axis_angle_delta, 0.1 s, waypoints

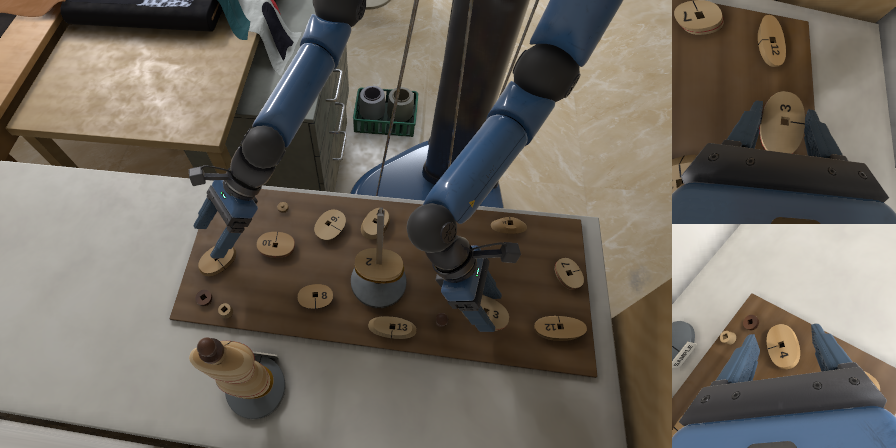R 667 -256 76, 67 -28 -68, -45 -89 -8, 73. L 542 272 67, 3 60 -80, 98 16 15, 57. Base. Camera 883 218 891, -39 -29 -88, -50 86 -6

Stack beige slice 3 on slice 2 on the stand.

right position: 1.4 0.6 -0.5; rotation: -0.49 0.17 0.86 7.0
left position: 0.0 -2.2 1.9; rotation: -0.43 -0.45 0.78 21.7; gripper: 4.9
base: 0.0 0.0 0.0
